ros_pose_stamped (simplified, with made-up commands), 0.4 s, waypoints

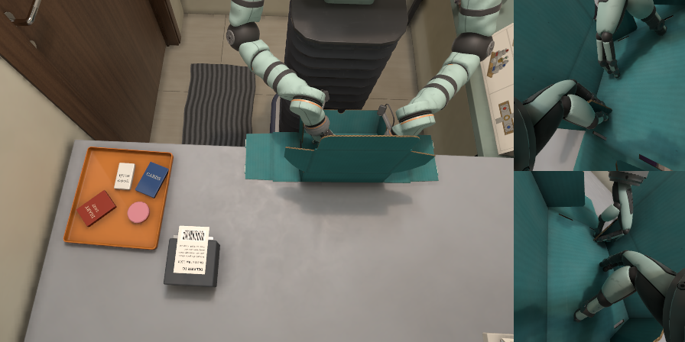R 409 -35 865, 1 0 -100, 68 73 1, 81, tips 13 -11 103, 18 89 104, 4 89 106. L 446 78 865, -3 3 -100, -79 61 4, 0, tips 11 -33 103, 18 -41 105, 1 -44 104. Base. Camera 797 -204 1779, -33 -3 -94, -6 100 -1
right_pose: {position: {x: 0.4094, y: -0.0354, z: 0.8650}, orientation: {x: 0.367, y: 0.930, z: 0.002, w: 0.005}}
right_gripper: {position: 0.0806}
right_thumb: {thumb_x: 0.0128, thumb_y: -0.0108, thumb_z: 0.1031}
right_index: {index_x: 0.0177, index_y: 0.0890, index_z: 0.1039}
right_middle: {middle_x: 0.0036, middle_y: 0.0887, middle_z: 0.1060}
left_pose: {position: {x: 0.4460, y: 0.0782, z: 0.8646}, orientation: {x: 0.440, y: -0.898, z: -0.019, w: 0.005}}
left_gripper: {position: 0.0000}
left_thumb: {thumb_x: 0.0111, thumb_y: -0.0330, thumb_z: 0.1032}
left_index: {index_x: 0.0178, index_y: -0.0412, index_z: 0.1051}
left_middle: {middle_x: 0.0015, middle_y: -0.0436, middle_z: 0.1045}
base: {forward: 0.0000, left: 0.0000, turn_left: 0.000}

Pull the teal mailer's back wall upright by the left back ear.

right_pose: {position: {x: 0.4138, y: -0.0371, z: 0.9387}, orientation: {x: 0.381, y: 0.924, z: 0.032, w: 0.017}}
right_thumb: {thumb_x: 0.0126, thumb_y: -0.0103, thumb_z: 0.1033}
right_index: {index_x: 0.0176, index_y: 0.0888, index_z: 0.1040}
right_middle: {middle_x: 0.0033, middle_y: 0.0872, middle_z: 0.1055}
left_pose: {position: {x: 0.4450, y: 0.0807, z: 0.8559}, orientation: {x: 0.439, y: -0.898, z: -0.025, w: 0.010}}
left_thumb: {thumb_x: 0.0188, thumb_y: -0.0661, thumb_z: 0.0825}
left_index: {index_x: 0.0146, index_y: -0.0168, index_z: 0.0900}
left_middle: {middle_x: 0.0048, middle_y: -0.0310, middle_z: 0.0978}
base: {forward: -0.0007, left: -0.0001, turn_left: 0.000}
